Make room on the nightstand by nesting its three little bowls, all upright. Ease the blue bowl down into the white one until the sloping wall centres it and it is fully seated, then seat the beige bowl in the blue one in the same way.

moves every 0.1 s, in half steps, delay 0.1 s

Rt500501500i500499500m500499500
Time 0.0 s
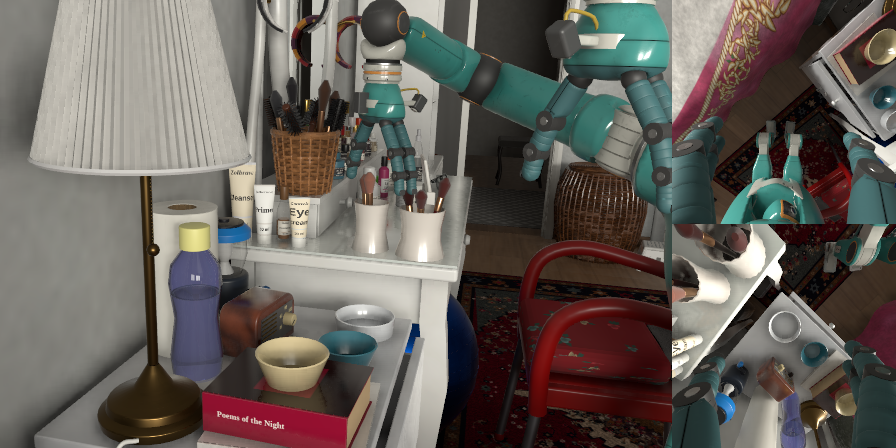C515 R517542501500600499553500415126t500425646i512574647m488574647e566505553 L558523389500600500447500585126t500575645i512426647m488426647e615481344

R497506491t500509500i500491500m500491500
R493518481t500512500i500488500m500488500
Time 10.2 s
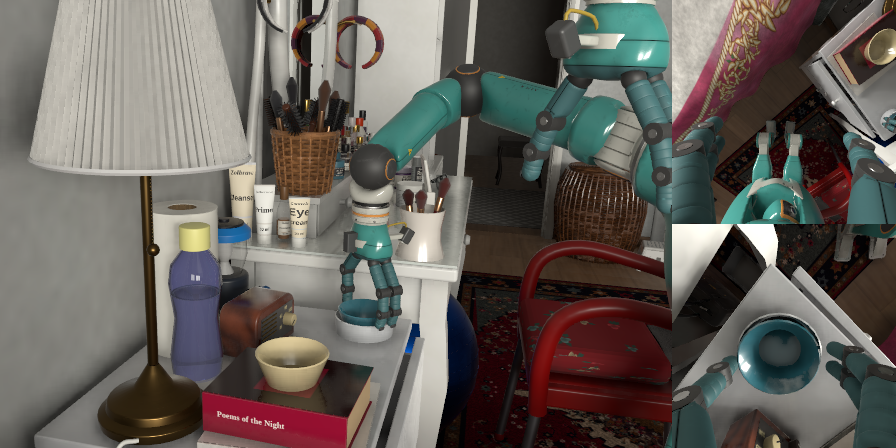C515 R515596498500600500553500415095t500442646i512554647m488555647e560510550 L558523389500600500447500585126t500575645i512426647m488426647e615481344

R497496506t500499500i500503500
R497488508
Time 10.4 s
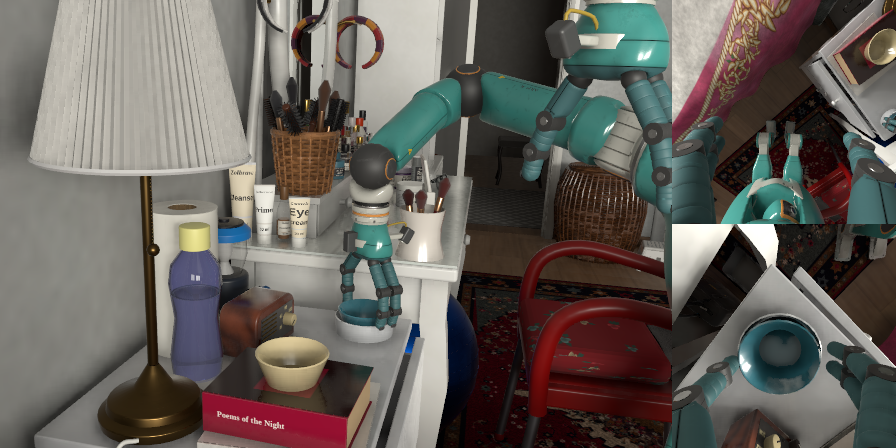C515 R514596499500600500553500415098t500442646i512556647m488556647e561510550 L558523389500600500447500585126t500575645i512426647m488426647e615481344

R497478506
R498464498
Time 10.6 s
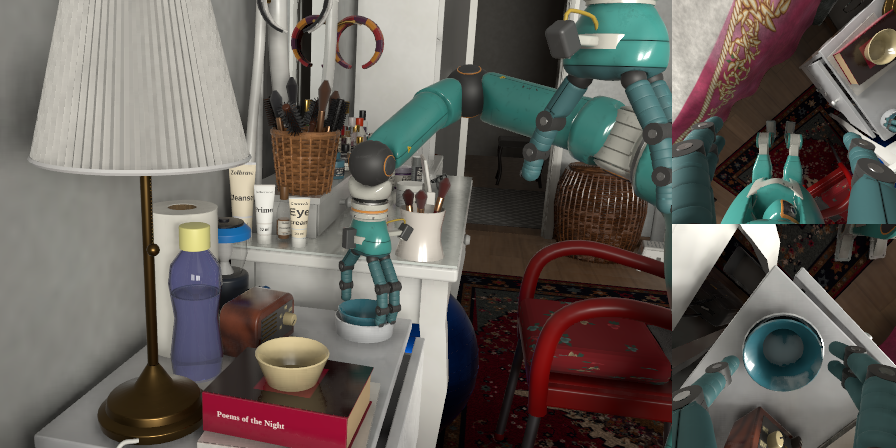C515 R514594499500600500553500415099t500441646i512557647m488557647e561510551 L558523389500600500447500585126t500575645i512426647m488426647e615481344

R496446487
R492432476
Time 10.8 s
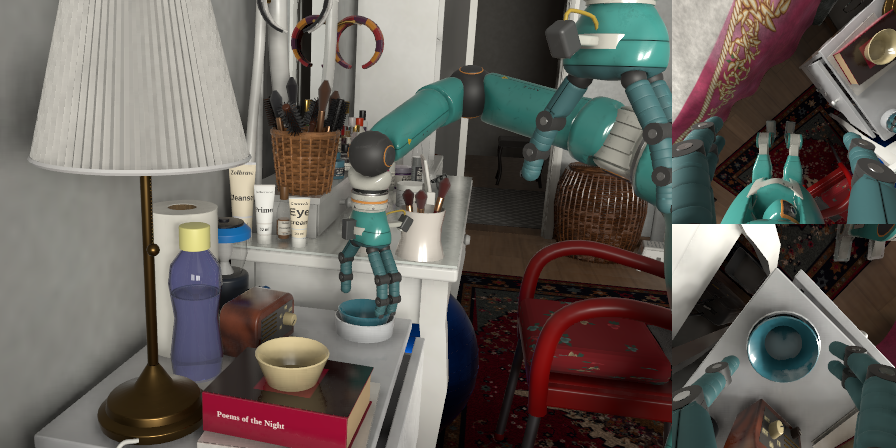C515 R514588498500600500553500415099t500441646i512557647m488557647e562511551 L558523389500600500447500585126t500575645i512426647m488426647e615481344

R483426458499500504500
R477432437497500506500
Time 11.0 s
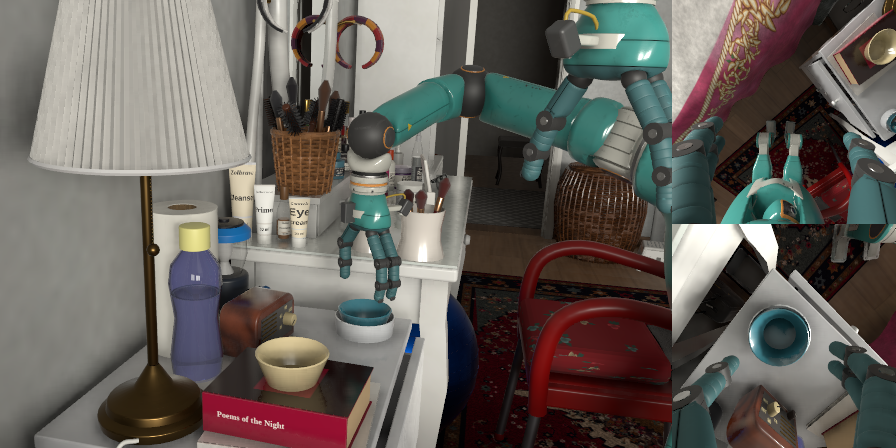C515 R512580494499600499553500415099t500441646i512557647m488557647e561510550 L558523389500600500447500585126t500575645i512426647m488426647e615481344

R473448422497500506500
R471464414497500508500
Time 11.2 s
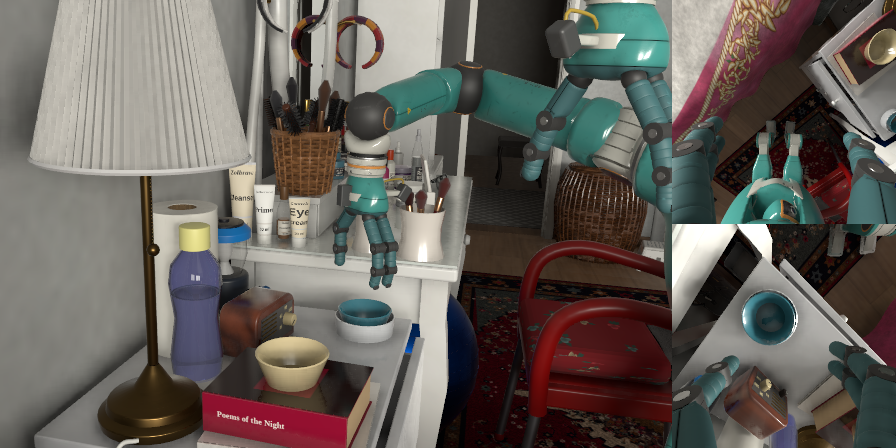C515 R509574485497600498553500415099t500441646i512557647m488557647e556507545 L558523389500600500447500585126t500575645i512426647m488426647e615481344

R467480409494500509500
R468490407494500509500
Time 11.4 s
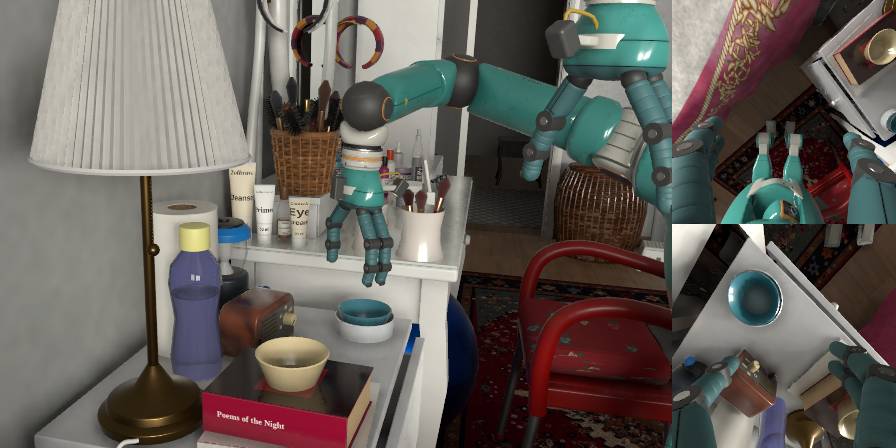C515 R506572475494600496553500415099t500441646i512557647m488557647e552504538 L558523389500600500447500585126t500575645i512426647m488426647e615481344

R468496407494500509500
R466500405494500509500e464486427
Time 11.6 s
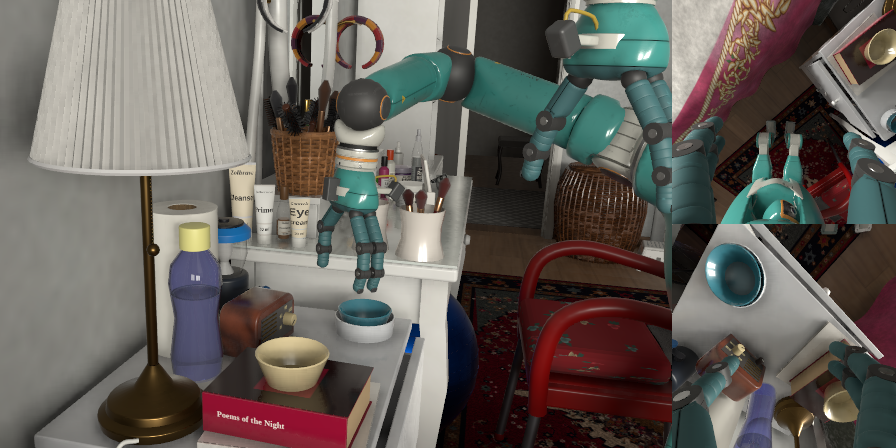C515 R502571465491599495553500415099t500441646i512557647m488557647e548501530 L558523389500600500447500585126t500575645i512426647m488426647e615481344

R466502405494500509500
R468502407494500509500
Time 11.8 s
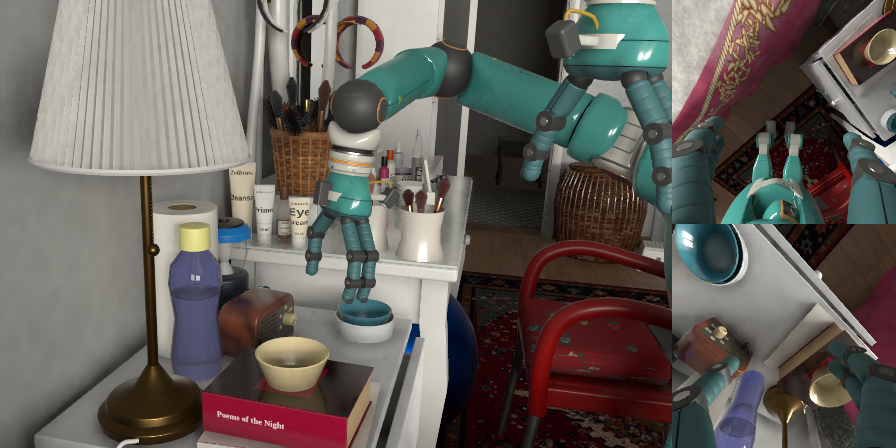C515 R499571454488599493553500415099t500441646i512557647m488557647e544500521 L558523389500600500447500585126t500575645i512426647m488426647e615481344

R468500407494500509500
R469502411494500509500
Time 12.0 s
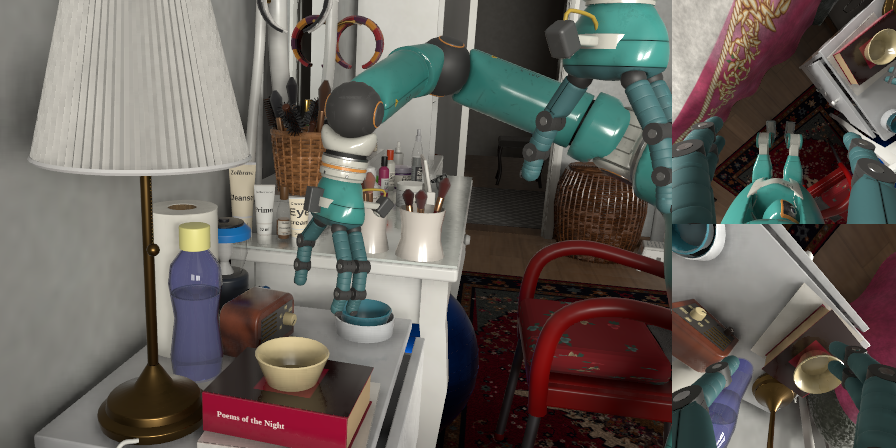C515 R495571444485598491553500415099t500441646i512557647m488557647e541499512 L558523389500600500447500585126t500575645i512426647m488426647e615481344

R472502420494500509500
R477500437494500509500e488508451
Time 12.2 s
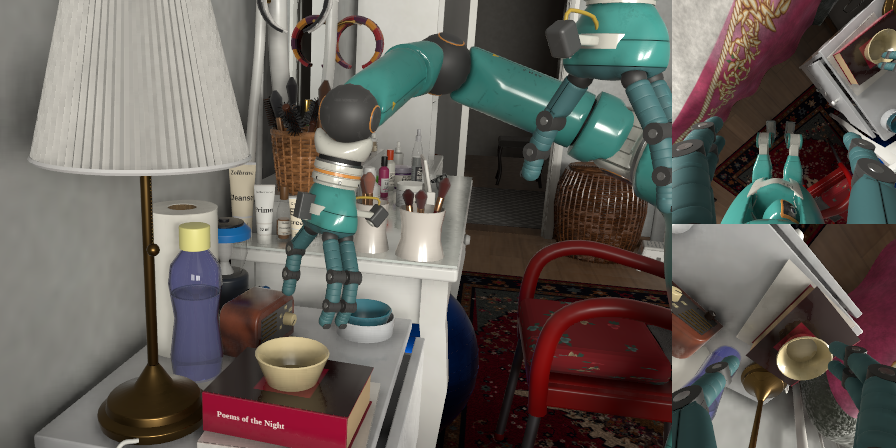C515 R492572435482598489553500415099t500441646i512557647m488557647e540499504 L558523389500600500447500585126t500575645i512426647m488426647e615481344

R485500457495500507500
R490500474495500505500
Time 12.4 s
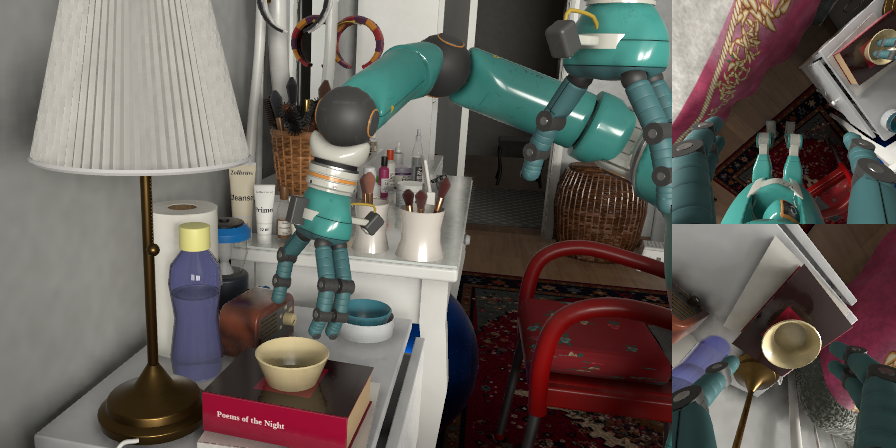C515 R490572430479597487553500415099t500441646i512557647m488557647e539500500 L558523389500600500447500585126t500575645i512426647m488426647e615481344

R496500487497500504500
hold
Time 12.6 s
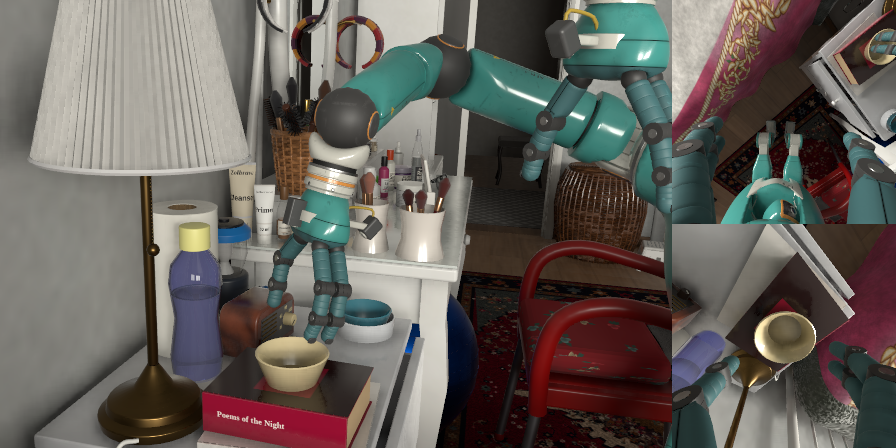C515 R490572428478597486552500415099t500441646i512557647m488557647e539500499 L558523389500600500447500585126t500575645i512426647m488426647e615481344

hold
hold
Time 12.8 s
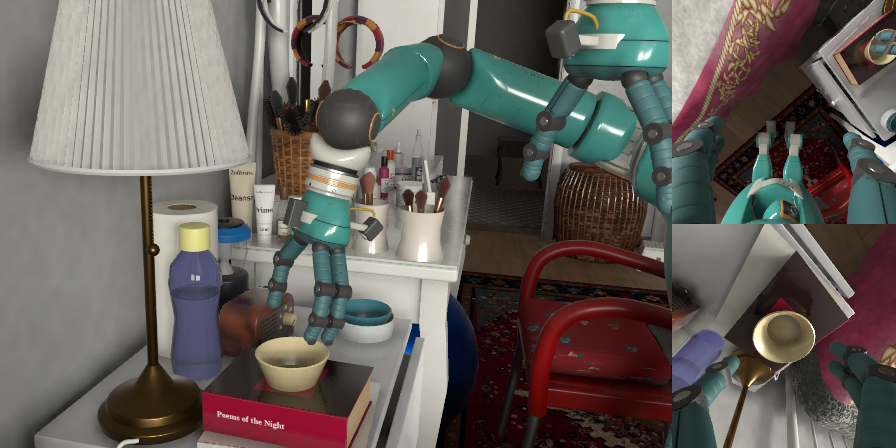C515 R490572428478597486553500415099t500441646i512557647m488557647e539500499 L558523389500600500447500585126t500575645i512426647m488426647e615481344

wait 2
R500500502
hold
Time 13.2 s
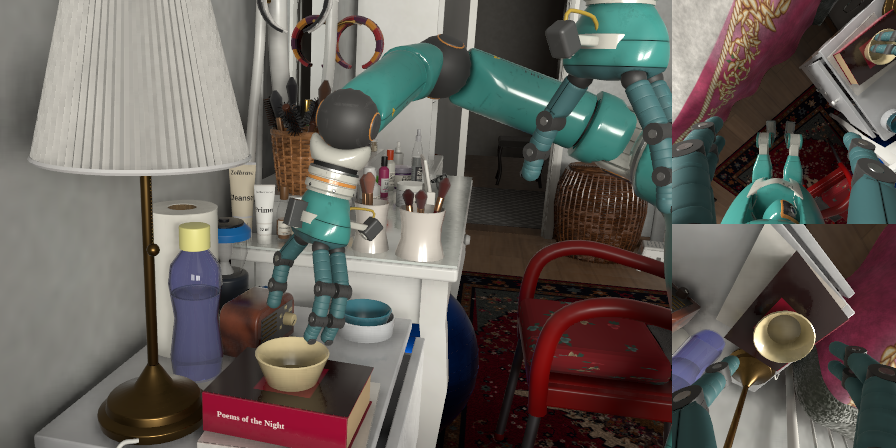C515 R490572428478597486553500415099t500441646i512557647m488557647e539500500 L558523389500600500447500585126t500575645i512426647m488426647e615481344

hold
hold
R500514498
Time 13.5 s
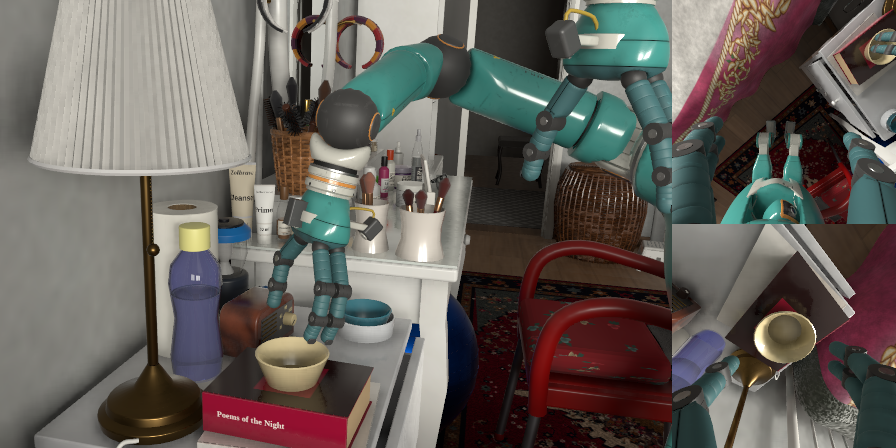C515 R490572428478597486553500415099t500441646i512557647m488557647e539500500 L558523389500600500447500585126t500575645i512426647m488426647e615481344

R498530498
R498544498
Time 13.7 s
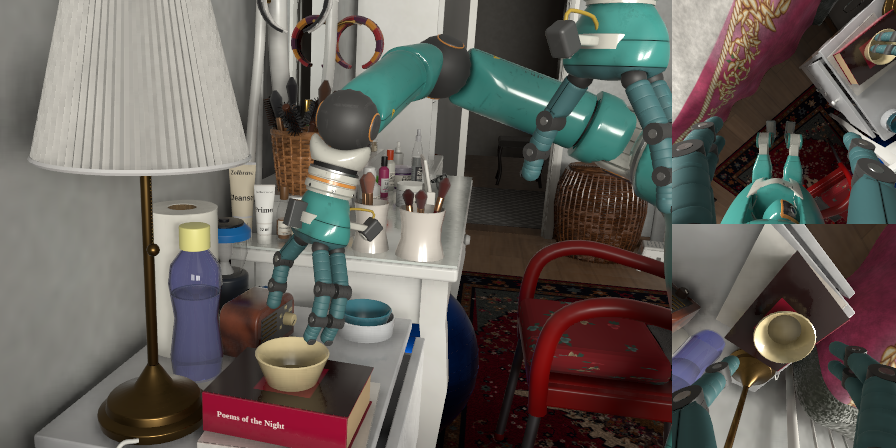C515 R490574428478596486553500415099t500441646i512557647m488557647e538501499 L558523389500600500447500585126t500575645i512426647m488426647e615481344

R498548498
R500538500
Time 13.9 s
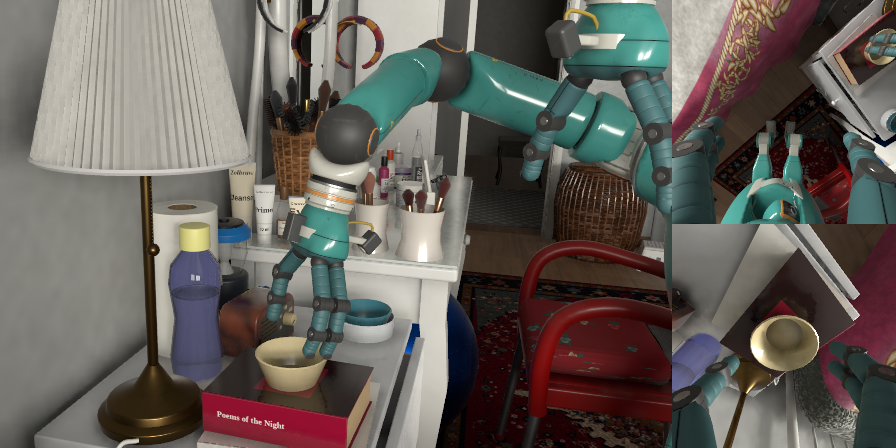C515 R489579428478597486552500415099t500441646i512557647m488557647e538502498 L558523389500600500447500585126t500575645i512426647m488426647e615481344

R500524500
hold
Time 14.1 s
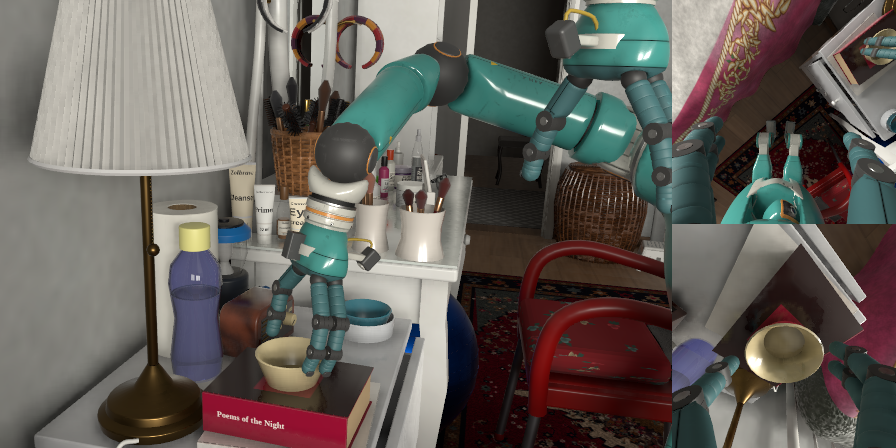C515 R489582428478597486552500415099t500441646i512557647m488557647e538503497 L558523389500600500447500585126t500575645i512426647m488426647e615481344

R500504500
hold
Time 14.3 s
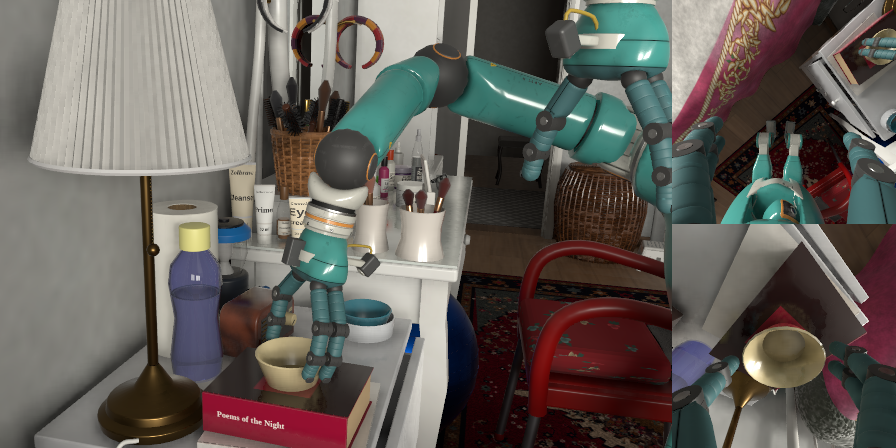C515 R489583428478596486552500415099t500441646i512557647m488557647e538503497 L558523389500600500447500585126t500575645i512426647m488426647e615481344

hold
Rt500506500i500497500m500497500
Rt500507500i500496500m500496500
Rt500506500
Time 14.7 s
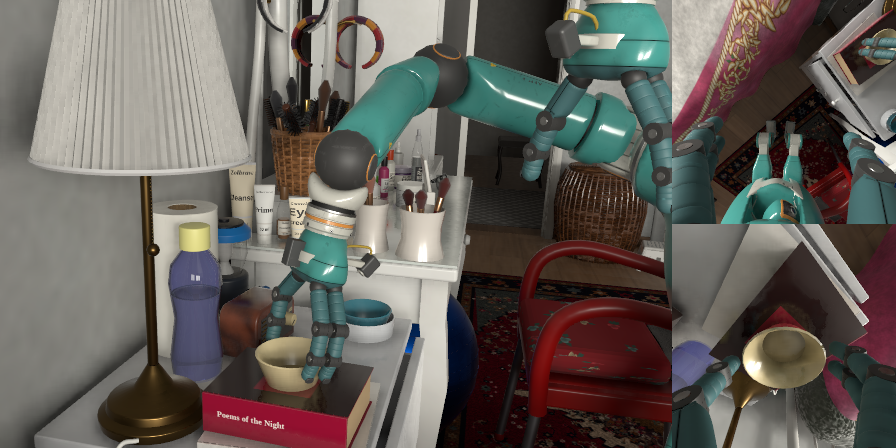C515 R489583428478596486552500415093t500445646i512555647m488555647e538503497 L558523389500600500447500585126t500575645i512426647m488426647e615481344

Rt500502500i500496500m500496500
Ri500496500m500496500
Rt500501500i500496500m500496500
Rt500502500i500496500m500496500
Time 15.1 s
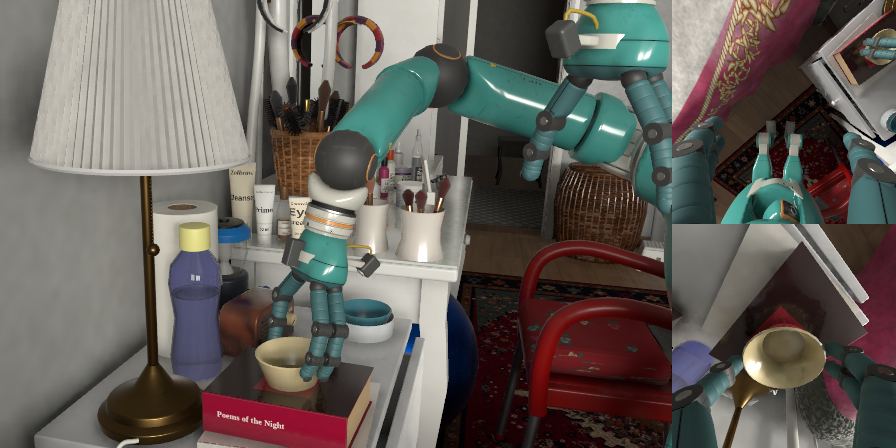C515 R489583428478597486552500415085t500448646i512550647m488550647e538503497 L558523389500600500447500585126t500575645i512426647m488426647e615481344

Rt500503500i500496500m500496500
Rt500503500i500496500m500496500
Rt500499500i500495500m500500499
Rm500501500
Rt500502500i500499500m500498500
